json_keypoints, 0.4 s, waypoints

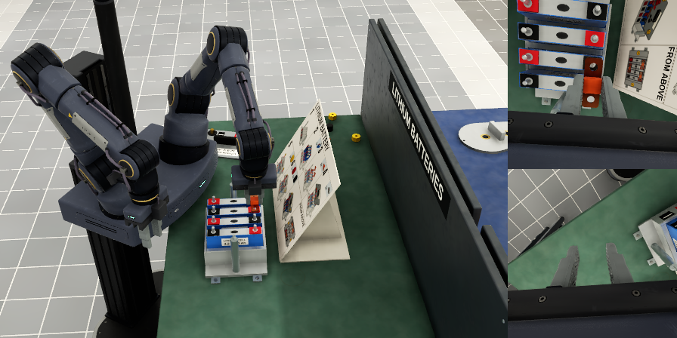R 305 -341 1095, 0 0 -100, -4 100 0, 33. L 425 -60 1046, -14 22 -96, 85 52 -1, 21. Base. Camera 1038 -1144 2071, -39 70 -60, 88 47 -3
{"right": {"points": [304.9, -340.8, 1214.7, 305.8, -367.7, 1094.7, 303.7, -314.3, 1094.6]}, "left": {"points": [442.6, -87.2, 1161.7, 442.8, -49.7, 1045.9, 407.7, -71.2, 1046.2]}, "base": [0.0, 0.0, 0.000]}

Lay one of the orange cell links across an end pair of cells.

{"right": {"points": [304.8, -340.6, 1214.8, 305.6, -367.4, 1094.8, 303.5, -314.0, 1094.8]}, "left": {"points": [442.0, -93.0, 1126.0, 434.6, -60.9, 1010.1, 417.2, -71.1, 1010.2]}}
